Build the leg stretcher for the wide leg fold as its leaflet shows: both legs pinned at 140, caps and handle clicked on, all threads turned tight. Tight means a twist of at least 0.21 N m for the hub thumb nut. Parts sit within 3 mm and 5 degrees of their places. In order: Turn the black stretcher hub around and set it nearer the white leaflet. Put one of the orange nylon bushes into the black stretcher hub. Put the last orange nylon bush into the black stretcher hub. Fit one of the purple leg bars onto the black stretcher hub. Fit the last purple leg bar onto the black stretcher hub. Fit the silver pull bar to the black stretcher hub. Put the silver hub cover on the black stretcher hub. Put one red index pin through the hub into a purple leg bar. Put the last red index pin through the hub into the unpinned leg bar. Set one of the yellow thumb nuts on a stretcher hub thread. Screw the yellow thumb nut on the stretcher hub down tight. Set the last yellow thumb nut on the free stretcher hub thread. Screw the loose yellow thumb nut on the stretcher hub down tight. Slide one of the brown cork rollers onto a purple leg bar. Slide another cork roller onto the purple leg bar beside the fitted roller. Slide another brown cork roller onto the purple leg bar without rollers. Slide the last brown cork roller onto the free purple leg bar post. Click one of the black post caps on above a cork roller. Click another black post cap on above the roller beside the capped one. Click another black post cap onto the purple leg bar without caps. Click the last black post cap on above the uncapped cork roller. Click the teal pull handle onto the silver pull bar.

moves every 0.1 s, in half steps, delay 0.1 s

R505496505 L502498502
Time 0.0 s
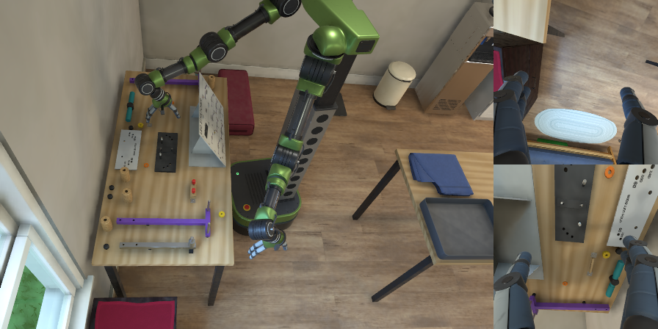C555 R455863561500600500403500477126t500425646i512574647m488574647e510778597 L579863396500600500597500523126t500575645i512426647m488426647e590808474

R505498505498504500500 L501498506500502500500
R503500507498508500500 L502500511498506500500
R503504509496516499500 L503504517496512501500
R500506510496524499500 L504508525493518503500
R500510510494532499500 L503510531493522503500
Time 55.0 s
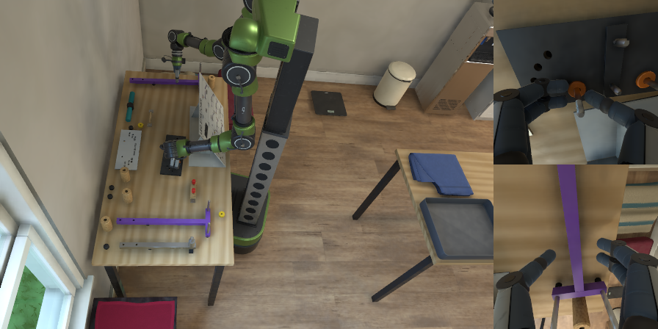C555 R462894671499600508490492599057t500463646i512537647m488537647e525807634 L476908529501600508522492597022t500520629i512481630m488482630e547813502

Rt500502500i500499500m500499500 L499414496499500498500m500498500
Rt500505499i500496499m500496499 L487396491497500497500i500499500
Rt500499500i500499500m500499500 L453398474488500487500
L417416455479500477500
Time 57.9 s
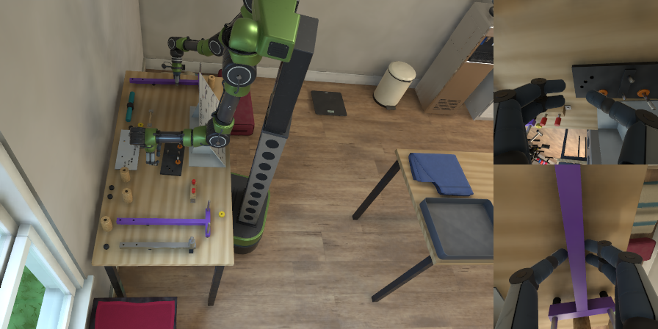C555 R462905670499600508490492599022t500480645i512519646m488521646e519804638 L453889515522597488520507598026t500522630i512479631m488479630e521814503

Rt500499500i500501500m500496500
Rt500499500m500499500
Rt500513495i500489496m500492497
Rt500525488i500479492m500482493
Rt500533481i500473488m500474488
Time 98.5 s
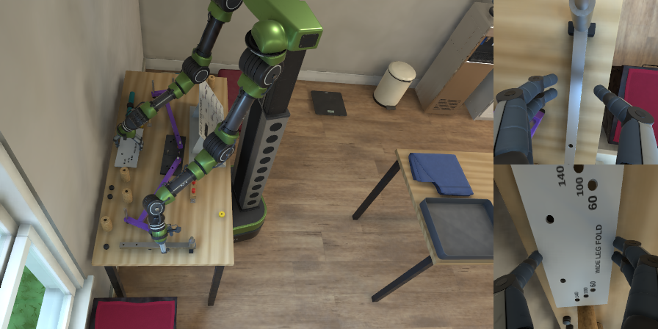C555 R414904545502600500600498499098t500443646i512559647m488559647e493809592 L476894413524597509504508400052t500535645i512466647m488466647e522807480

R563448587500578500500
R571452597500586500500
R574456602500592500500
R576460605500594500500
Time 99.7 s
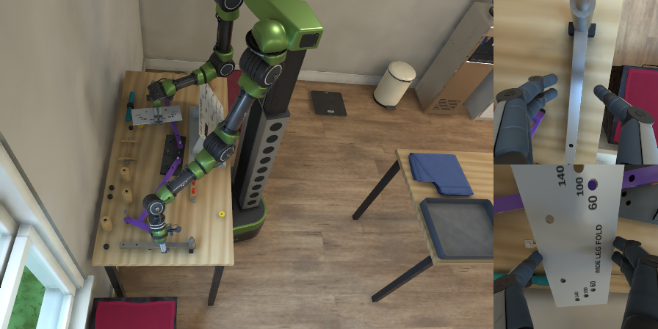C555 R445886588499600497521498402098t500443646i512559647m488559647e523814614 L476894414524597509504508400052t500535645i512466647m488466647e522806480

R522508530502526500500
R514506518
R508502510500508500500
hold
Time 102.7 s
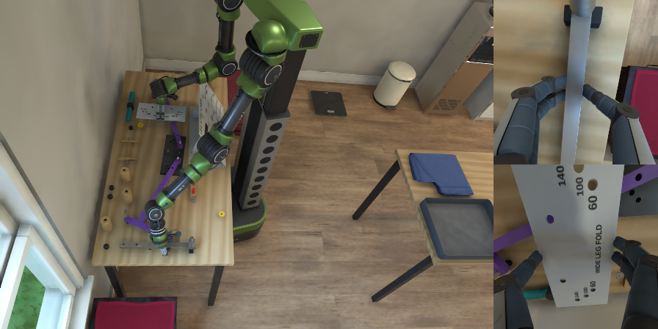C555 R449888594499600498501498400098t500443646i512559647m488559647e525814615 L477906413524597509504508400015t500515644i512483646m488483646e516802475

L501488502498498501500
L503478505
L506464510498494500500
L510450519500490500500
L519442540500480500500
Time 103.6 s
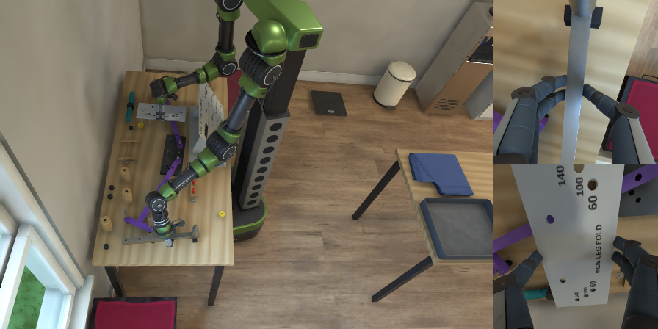C555 R449888594499600498501498400098t500443646i512559647m488559647e525814615 L480896421522597512520507402015t500515644i512483646m488483646e526809485

L554458610500442500500
L553460612500442500500
L553462612502442500500
L553464612502442500500t500471484i500527487m500527487
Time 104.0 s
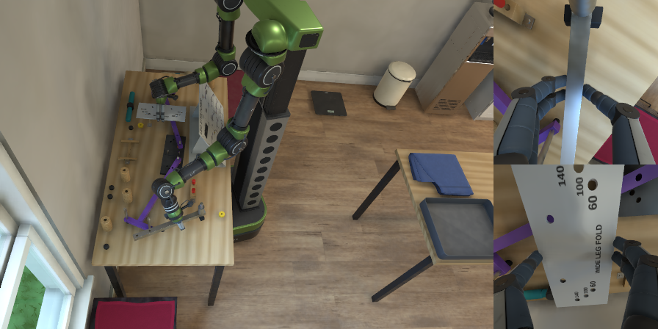C555 R449888594499600498501498400098t500443646i512559647m488559647e525814615 L488889439516597518549507413015t500515644i512483646m488483646e537813495

L552464609502442500500
L547466606499444504500
L537468602497444512500
L521472593493446521500
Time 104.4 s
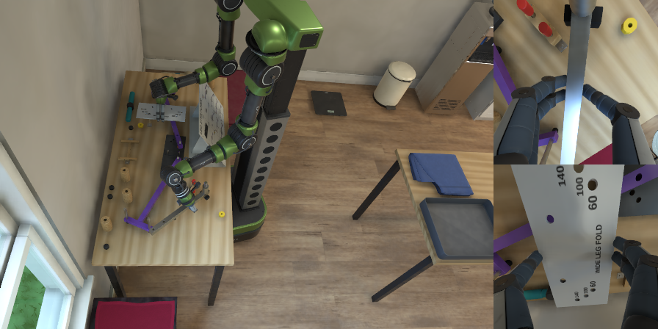C555 R449888594499600498501498400098t500443646i512559647m488559647e525814615 L495884456509597522573508432015t500515644i512483646m488483646e548815504

L504476587493446531500
L488480584494446534500
L476482581498446534500
L469484579503444532500
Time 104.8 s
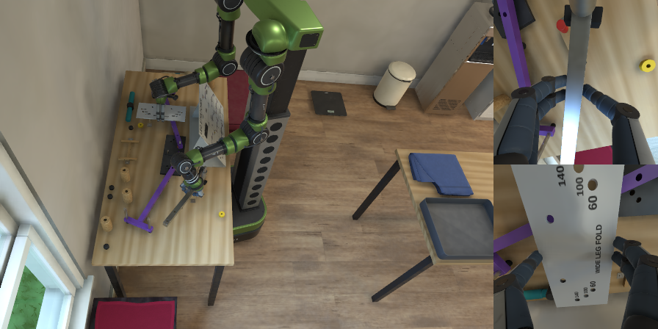C555 R449888594499600498501498400098t500443646i512559647m488559647e525814615 L497880470490598517588517456015t500515644i512483646m488483646e561814512

L465484578508444529500
L463486576511444523500
L463486576514446520500
L468488575518448512500
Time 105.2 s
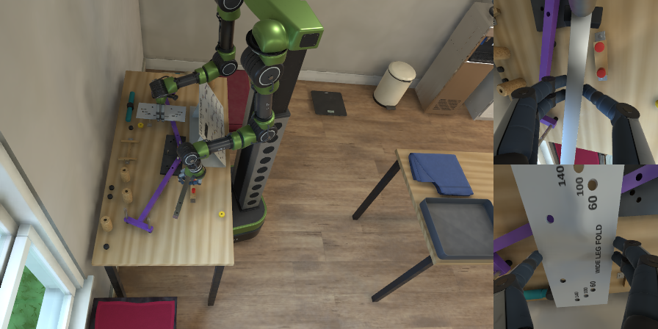C555 R449888594499600498501498400098t500443646i512559647m488559647e525814615 L490878482469594513593532484015t500515644i512483646m488483646e569812514

L468488573520448509500
L470492573522448503500
L472494574523448499500
L474498576524450493500
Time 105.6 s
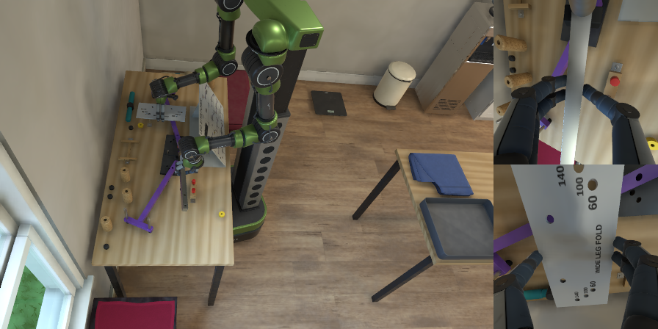C555 R449888594499600498501498400098t500443646i512559647m488559647e525814615 L485877494461591511591538514015t500515644i512483646m488483646e572812513

L473500578524450487500
L472504582524450479500
L468508583521450474500
L464514582518450469500
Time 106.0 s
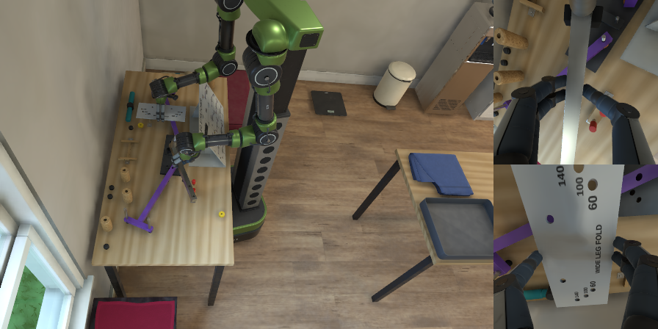C555 R449888594499600498501498400098t500443646i512559647m488559647e525814615 L480877506463592511585529544015t500515644i512483646m488483646e570813510

L454516579513450470500
L435518573509448478500
L416520568507446487500
L400520564503444495500
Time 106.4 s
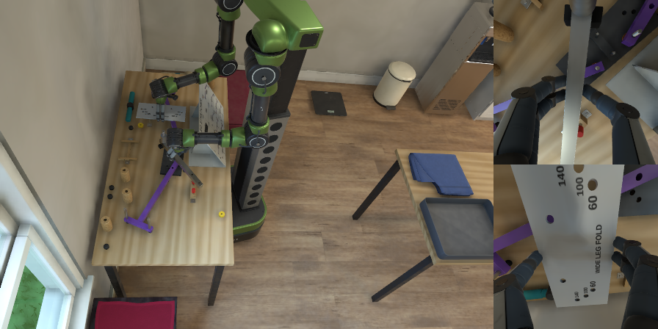C555 R449888594499600498501498400098t500443646i512559647m488559647e525814615 L473880518475596510573512567015t500515644i512483646m488483646e560814506

L392520563502444500500
L390520562501442502500
L391522560501442502500
L389524560501442502500
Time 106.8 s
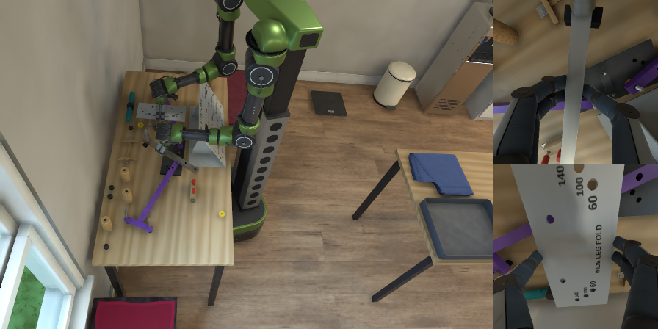C555 R449888594499600498501498400098t500443646i512559647m488559647e525814615 L457884528475597503550510586015t500515644i512483646m488483646e547815506

L391526558501444502500
L399528554500448502500
L413528547499454504500
L432528535499464504500
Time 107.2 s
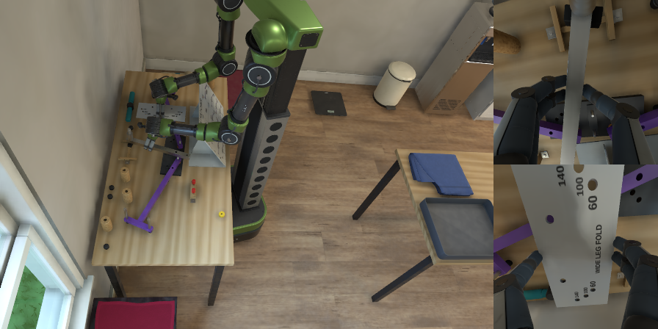C555 R449888594499600498501498400098t500443646i512559647m488559647e525814615 L440889537475597496521509597015t500515644i512483646m488483646e533813509

L451528525499474504500
L468522515500484502500
L479516509500490502500t500472485m500527486
hold
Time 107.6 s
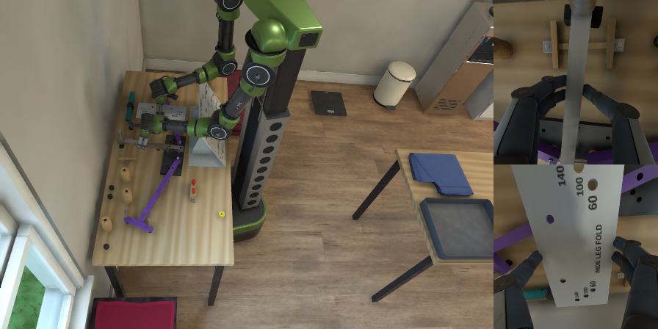C555 R449888594499600498501498400098t500443646i512559647m488559647e525814615 L430894542476597491504510599015t500515644i512483646m488483646e523810512

hold
hold
hold
hold
hold
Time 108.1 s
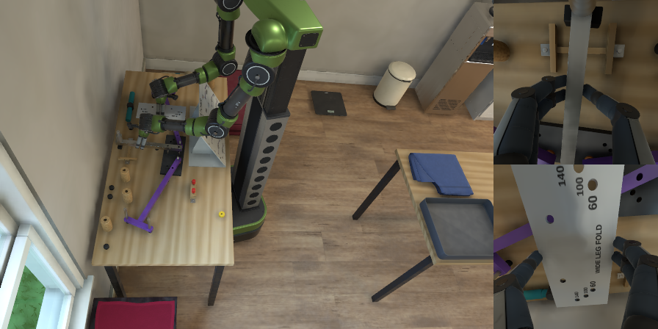C555 R449888594499600498501498400098t500443646i512559647m488559647e525814615 L429896543475596490502510599015t500515644i512483646m488483646e521810513

L502498499
hold
L504498499
hold
L504496499
hold
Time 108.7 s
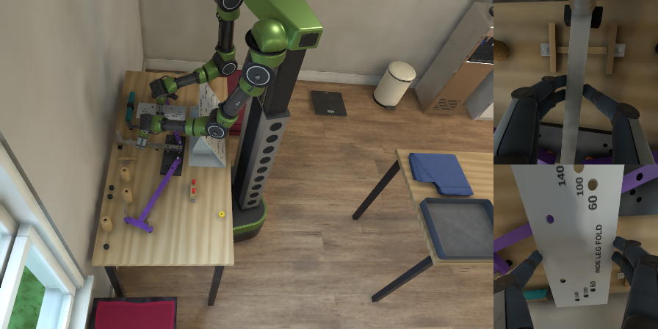C555 R449888594499600498501498400098t500443646i512559647m488559647e525814615 L429896543475596490502510599015t500515644i512483646m488483646e521810513

hold
L502498499
L504500499500498498500
L504508499
L504516499
L502520499
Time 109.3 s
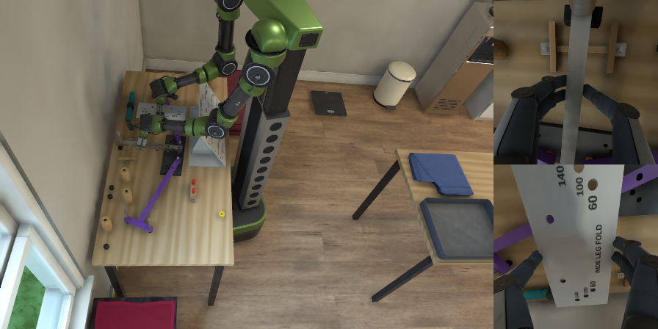C555 R449888594499600498501498400098t500443646i512559647m488559647e525814615 L429897543476597490501510599015t500515644i512483646m488483646e521810513

L502518500
L500512500
L502510500
L502508499
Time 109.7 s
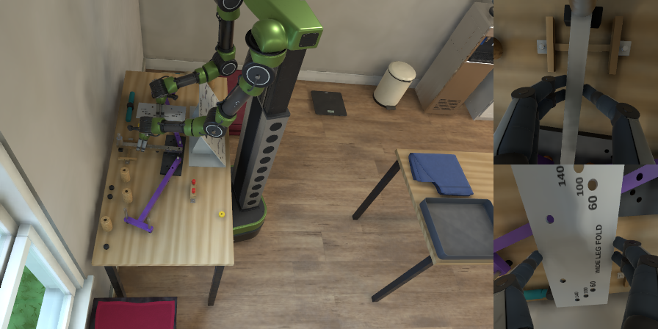C555 R449888594499600498501498400098t500443646i512559647m488559647e525814615 L429901543476597490501510599015t500515644i512483646m488483646e519809513

L504506499
hold
hold
hold
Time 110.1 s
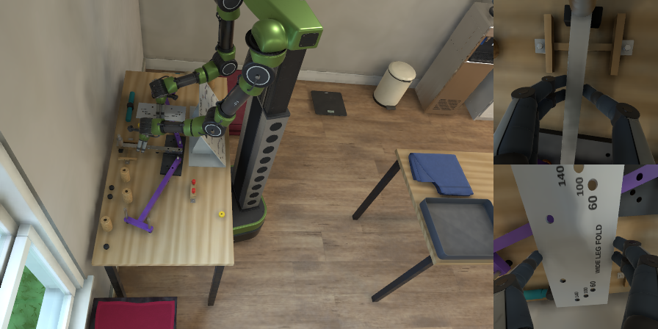C555 R449888594499600498501498400098t500443646i512559647m488559647e525814615 L429902543476597490501510599015t500515644i512483646m488483646e518809513

hold
L502502500
L502508500498500501500
L502512500
L502514500
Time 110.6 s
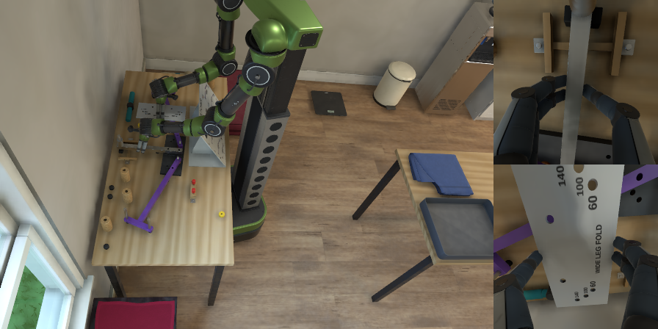C555 R449888594499600498501498400098t500443646i512559647m488559647e525814615 L429904543476597490501511599015t500515644i512483646m488483646e517808513

L502512500
L502508500
hold
hold
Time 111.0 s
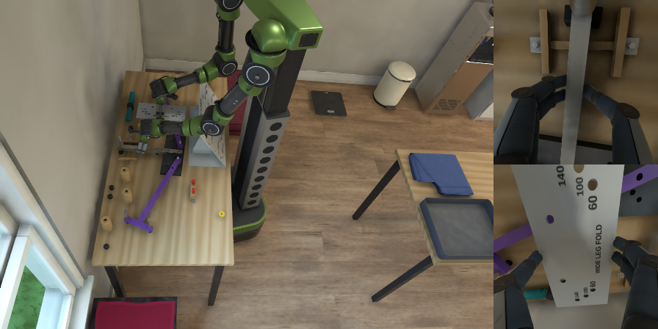C555 R449888594499600498501498400098t500443646i512559647m488559647e525814615 L429906543476596489501511599015t500515644i512483646m488483646e516808514

hold
L502500499t500479490i500522490m500521490
Lt500493497i500508497m500508497
L502498499t500501500i500499500m500499500
L502496500t500502500i500498500m500498500
L502490500t500502500i500497500m500497500
L502480499t500503500i500496500m500496500
